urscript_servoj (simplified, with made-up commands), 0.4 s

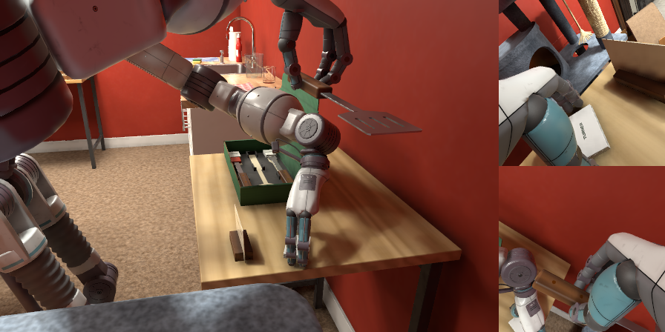R joints 74 67 -46 128 61 -87 52, 598 -294 391, 0 0 -100, 100 1 0, 22, tips 22 33 153, 30 75 155, 6 77 153. L joints 70 4 -76 69 86 -65 -60, 603 -260 19, 0 -1 -100, 39 92 -1, 100, tips 21 3 153, 30 -117 155, 6 -118 154. Torso joints 536. Base. Camera 378 -942 502, 15 91 -38, 99 -17 -1
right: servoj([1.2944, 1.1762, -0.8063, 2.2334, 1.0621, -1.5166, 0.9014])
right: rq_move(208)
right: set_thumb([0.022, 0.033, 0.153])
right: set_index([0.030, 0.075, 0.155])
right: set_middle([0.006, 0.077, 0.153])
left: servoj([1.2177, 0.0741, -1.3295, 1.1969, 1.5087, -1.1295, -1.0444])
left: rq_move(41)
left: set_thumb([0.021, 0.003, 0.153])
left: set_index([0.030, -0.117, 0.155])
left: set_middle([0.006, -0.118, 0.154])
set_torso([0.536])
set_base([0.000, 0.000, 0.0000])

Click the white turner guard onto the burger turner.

right: servoj([1.2981, 1.1751, -0.8050, 2.2325, 1.0630, -1.5196, 0.8997])
right: rq_move(240)
right: set_thumb([0.026, 0.066, 0.143])
right: set_index([0.029, 0.051, 0.145])
right: set_middle([0.006, 0.069, 0.150])
left: servoj([1.2181, 0.0723, -1.3324, 1.1911, 1.5060, -1.1307, -1.0436])
left: rq_move(89)
left: set_thumb([0.022, -0.006, 0.154])
left: set_index([0.030, -0.108, 0.155])
left: set_middle([0.006, -0.112, 0.155])
